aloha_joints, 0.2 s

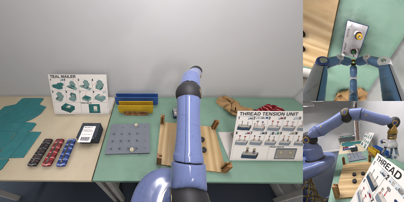R joints 22 61 -24 54 21 70 -8, 580 -328 120, -2 0 -100, 83 -55 -1, 12, tips 0 -14 132, 12 7 133, -12 7 133. Torso joints 581. Base. Camera 18 125 789, 69 -22 -69, -31 -95 0
[0.380, 1.057, -0.411, 0.949, 0.375, 1.214, -0.145, 0.08, 0.000, -0.014, 0.132, 0.012, 0.007, 0.133, -0.012, 0.007, 0.133, 0.581, 0.000, 0.000, 0.000]

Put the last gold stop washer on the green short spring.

[0.383, 1.068, -0.408, 0.954, 0.378, 1.190, -0.149, 0.00, 0.000, -0.011, 0.131, 0.007, 0.005, 0.129, -0.008, 0.004, 0.130, 0.581, 0.000, 0.000, 0.000]
